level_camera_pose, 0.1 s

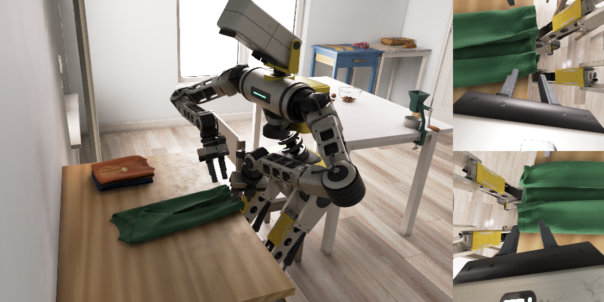R -3 657 1239, 27 89 -37, -71 -8 -70, 40. L 71 657 1098, -17 89 42, 97 8 22, 42. Base. Camera 710, 1 41 91, 100 -3 0
R499664560527589463429492430040 L518664525483589542597508522042 B500500500

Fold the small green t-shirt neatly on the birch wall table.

R497664561527590465438489422040 L518664523485590542599512510042
